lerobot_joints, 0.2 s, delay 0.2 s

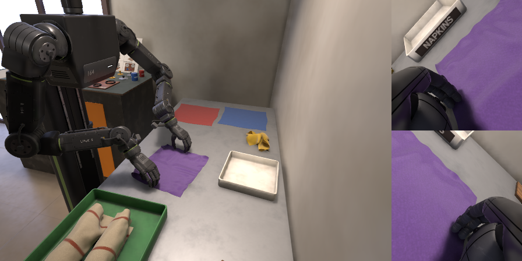R joints -19 13 -24 117 -22 -64 43, 357 -140 813, 2 0 -100, 98 -19 2, 44, tips 13 11 105, 18 68 105, 3 68 106, -11 68 102, -23 70 91. L joints 31 41 -82 110 0 -60 73, 402 98 813, 2 -1 -100, -97 23 -2, 44, tips 12 -11 104, 17 -68 105, 3 -68 105, -11 -68 102, -23 -69 91. Torso joints 831. Base. Camera 678 -727 1383, -21 85 -48, 97 25 3
{"right_j1.pos": -19.5, "right_j2.pos": 12.7, "right_j3.pos": -24.2, "right_j4.pos": 116.7, "right_j5.pos": -22.0, "right_j6.pos": -64.3, "right_j7.pos": 43.0, "right_grip.pos": 55, "right_thumb_x.pos": 12.7, "right_thumb_y.pos": 10.9, "right_thumb_z.pos": 104.8, "right_index_x.pos": 17.8, "right_index_y.pos": 67.7, "right_index_z.pos": 105.4, "right_middle_x.pos": 3.3, "right_middle_y.pos": 67.5, "right_middle_z.pos": 105.5, "right_ring_x.pos": -10.6, "right_ring_y.pos": 68.0, "right_ring_z.pos": 102.1, "right_little_x.pos": -22.9, "right_little_y.pos": 70.0, "right_little_z.pos": 91.3, "left_j1.pos": 31.2, "left_j2.pos": 41.1, "left_j3.pos": -81.7, "left_j4.pos": 109.5, "left_j5.pos": 0.4, "left_j6.pos": -60.0, "left_j7.pos": 73.2, "left_grip.pos": 55, "left_thumb_x.pos": 12.3, "left_thumb_y.pos": -11.0, "left_thumb_z.pos": 104.3, "left_index_x.pos": 17.2, "left_index_y.pos": -68.1, "left_index_z.pos": 104.9, "left_middle_x.pos": 3.1, "left_middle_y.pos": -67.8, "left_middle_z.pos": 105.4, "left_ring_x.pos": -10.9, "left_ring_y.pos": -67.9, "left_ring_z.pos": 102.5, "left_little_x.pos": -22.7, "left_little_y.pos": -69.4, "left_little_z.pos": 91.3, "t1.pos": 831.2, "forward.pos": 0.0, "left.pos": 0.0, "turn_left.pos": 0.0}

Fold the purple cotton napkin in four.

{"right_j1.pos": -19.2, "right_j2.pos": 13.0, "right_j3.pos": -24.6, "right_j4.pos": 115.9, "right_j5.pos": -22.1, "right_j6.pos": -64.0, "right_j7.pos": 43.7, "right_grip.pos": 55, "right_thumb_x.pos": 12.6, "right_thumb_y.pos": 11.1, "right_thumb_z.pos": 104.9, "right_index_x.pos": 17.8, "right_index_y.pos": 68.1, "right_index_z.pos": 105.4, "right_middle_x.pos": 3.1, "right_middle_y.pos": 67.4, "right_middle_z.pos": 105.6, "right_ring_x.pos": -10.6, "right_ring_y.pos": 67.4, "right_ring_z.pos": 102.0, "right_little_x.pos": -22.9, "right_little_y.pos": 70.1, "right_little_z.pos": 91.3, "left_j1.pos": 31.1, "left_j2.pos": 40.9, "left_j3.pos": -81.7, "left_j4.pos": 108.9, "left_j5.pos": 0.2, "left_j6.pos": -59.6, "left_j7.pos": 73.3, "left_grip.pos": 55, "left_thumb_x.pos": 12.2, "left_thumb_y.pos": -10.7, "left_thumb_z.pos": 104.5, "left_index_x.pos": 17.2, "left_index_y.pos": -68.0, "left_index_z.pos": 104.9, "left_middle_x.pos": 3.8, "left_middle_y.pos": -67.1, "left_middle_z.pos": 105.3, "left_ring_x.pos": -10.9, "left_ring_y.pos": -68.0, "left_ring_z.pos": 102.5, "left_little_x.pos": -23.2, "left_little_y.pos": -68.6, "left_little_z.pos": 91.7, "t1.pos": 830.3, "forward.pos": -0.1, "left.pos": 0.0, "turn_left.pos": 0.0}
